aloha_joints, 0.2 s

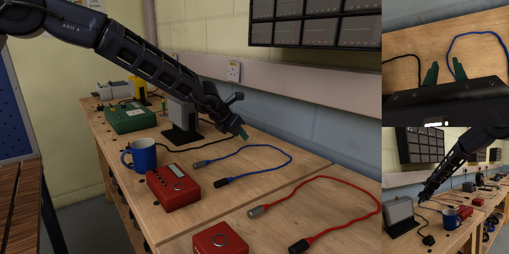R joints -90 51 -6 75 33 14 145, 182 944 938, -4 67 -74, 100 6 0, 35. Camera 805 407 1298, -82 44 -37, 49 87 -5
[-1.571, 0.884, -0.098, 1.313, 0.575, 0.253, 2.538, 0.32]

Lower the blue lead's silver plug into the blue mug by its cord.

[-1.562, 0.921, -0.086, 1.288, 0.581, 0.238, 2.527, 0.32]
